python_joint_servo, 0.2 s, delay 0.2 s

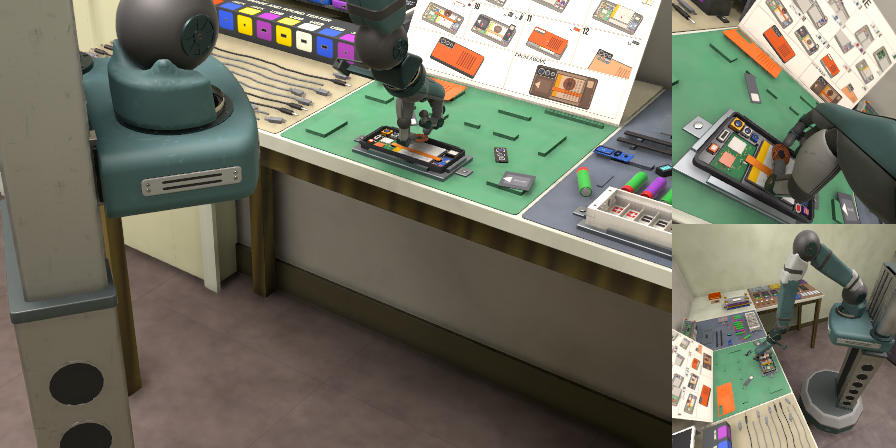R joints -29 45 123 -28 0, 483 255 24, 3 2 -100, 87 49 3, 13, tips 17 27 106, 18 66 108, 6 44 67. Torso joints 694. Base. Camera -100 -1131 767, 26 82 -51, 95 -30 0
arm.servo_j([-0.513, 0.789, 2.155, -0.483, 0.001])
arm.gripper.move(0.013)
arm.move_thumb(0.017, 0.027, 0.106)
arm.move_index(0.018, 0.066, 0.108)
arm.move_middle(0.006, 0.044, 0.067)
torso.move(0.694)
base.move(0.000, 0.000, 0.000)

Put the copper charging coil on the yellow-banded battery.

arm.servo_j([-0.490, 0.800, 2.157, -0.493, -0.005])
arm.gripper.move(0.010)
arm.move_thumb(0.017, 0.028, 0.106)
arm.move_index(0.018, 0.062, 0.106)
